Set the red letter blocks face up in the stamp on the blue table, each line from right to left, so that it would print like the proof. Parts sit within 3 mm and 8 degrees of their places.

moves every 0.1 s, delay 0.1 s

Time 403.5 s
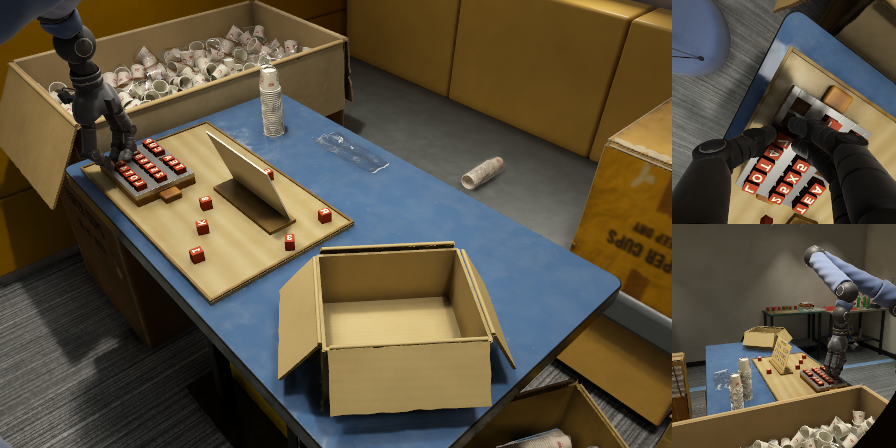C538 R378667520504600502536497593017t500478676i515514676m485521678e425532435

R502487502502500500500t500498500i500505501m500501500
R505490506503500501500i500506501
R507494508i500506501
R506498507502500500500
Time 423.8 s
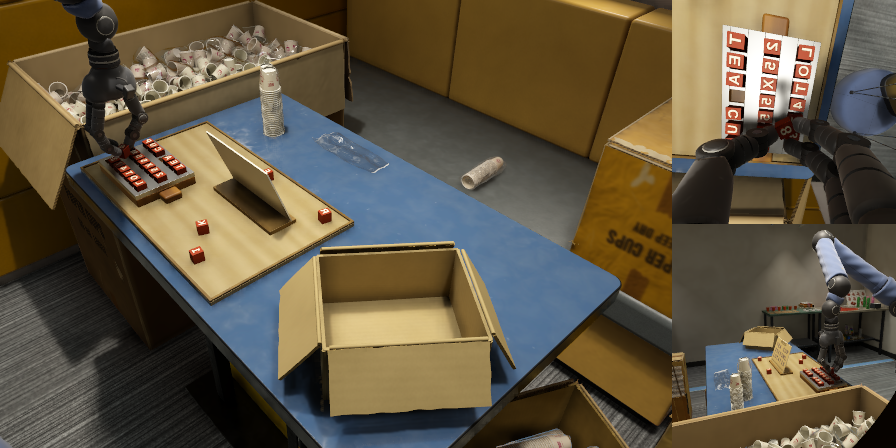C538 R381660525496600493426492433011t500482676i515520679m485510675e413515439

R479501511497531500500
R484503508498527499500
R491504504498519499500
R496503501499511500500
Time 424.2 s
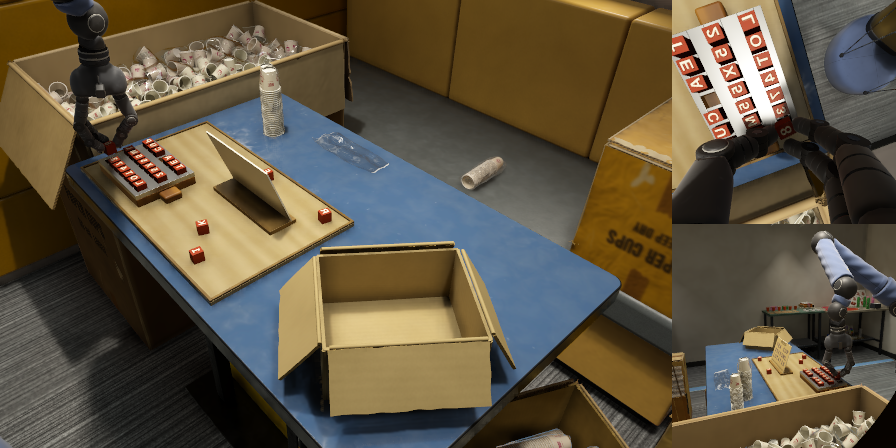C538 R373662530494599491404492472011t500482676i515520679m485510675e412517448

R498501500
hold
R499498499500500500500
hold
R499499500
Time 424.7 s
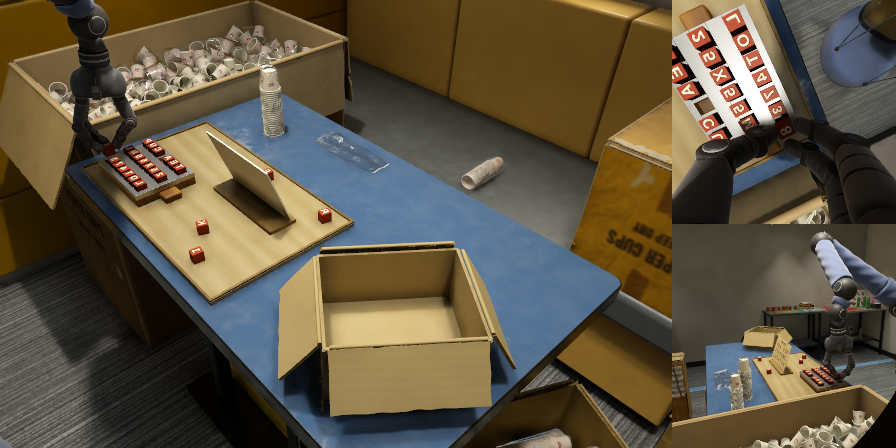C538 R373663530493599491403491478011t500482676i515520679m485510675e412519449

R498500499500501501500
R498502499
R499503499
R499503499501500500500
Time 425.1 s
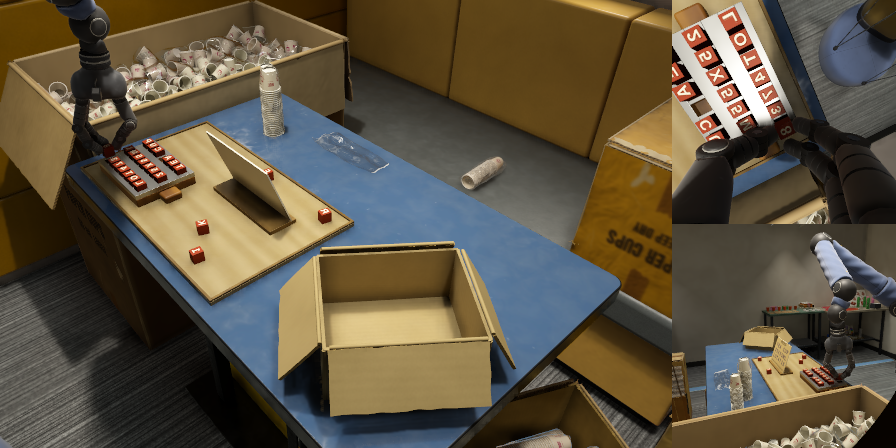C538 R372664530492599491403490479011t500482676i515520679m485510675e413519449

R499503499
R499503499
R499503499
R499503499
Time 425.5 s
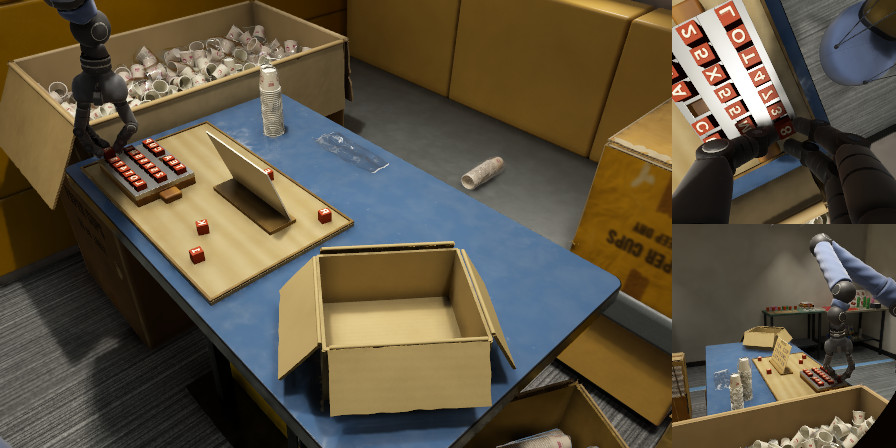C538 R373665530492599491403490479011t500482676i515520679m485510675e413521449

R499504499
R499503499
R499501499
hold
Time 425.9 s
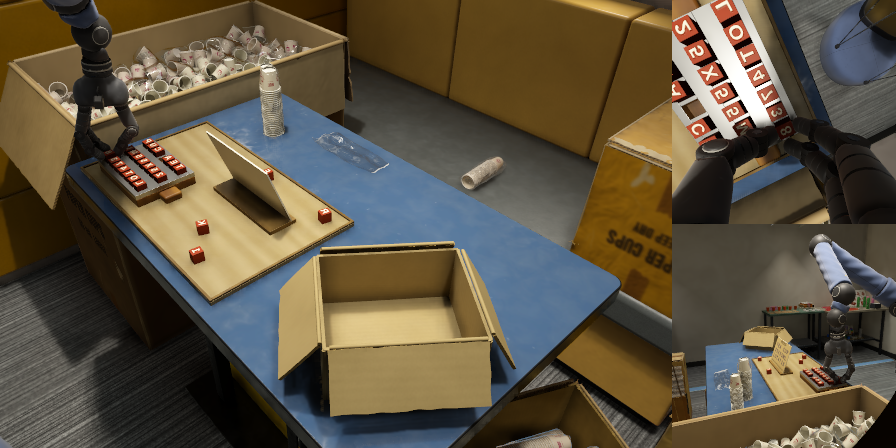C538 R373667530492599491403490479011t500482676i515520679m485510675e414521450

hold
R498499499t500506498i500490497
Rt500502499i500497499
Rt500499500i500501500m500501500
R498497498t500498500i500502500m500502500
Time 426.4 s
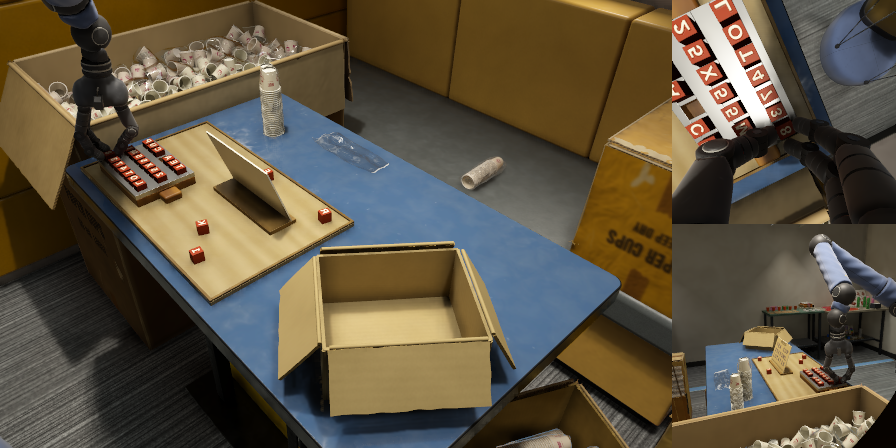C538 R372668530492599491403490479011t500481676i515520679m485510675e414522450

R498493498i500502500m500503500
R498488498
R497485498502500500500
R494485497503500500500t500498499i500502500m500502500
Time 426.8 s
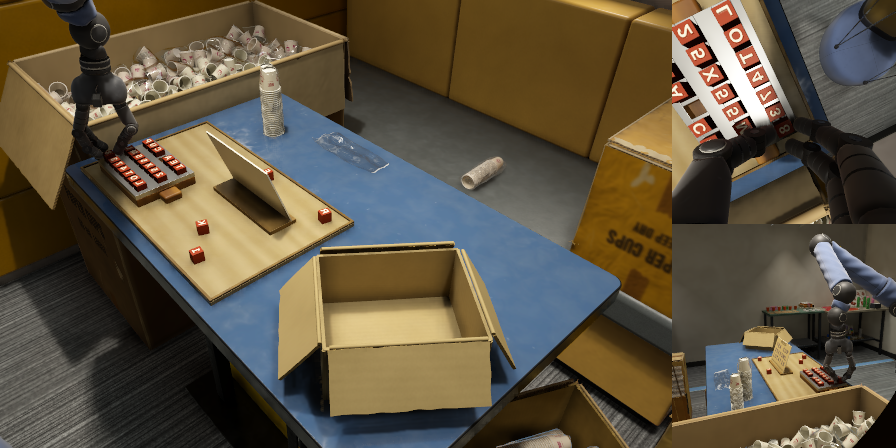C538 R372665530492599491403490479016t500479677i515522679m485513675e414520449

R491489494503500500500t500498500i500501500m500505501
R488495493503500499500m500507502
R489499494503500500500i500500499m500506502
R492502496502501500500t500499500i500499499m500505501
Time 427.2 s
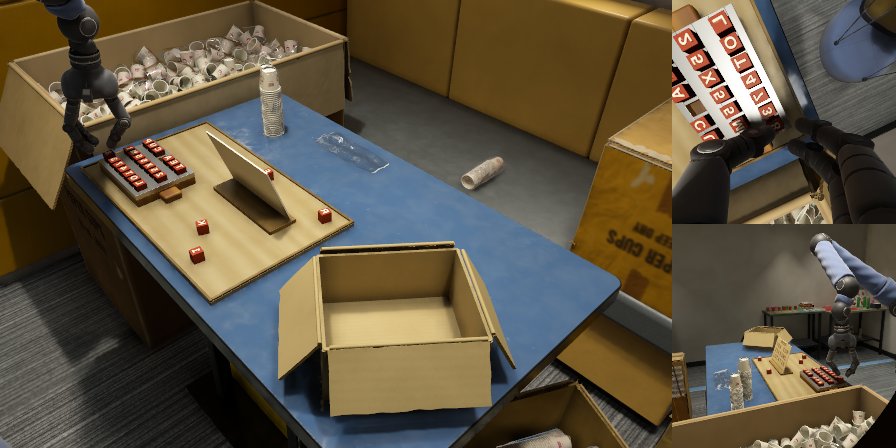C538 R369661528492600496403492478020t500477676i515523679m485517676e414519444

R496506497501500500500m500503501
R499507498
R501507499
R502506500
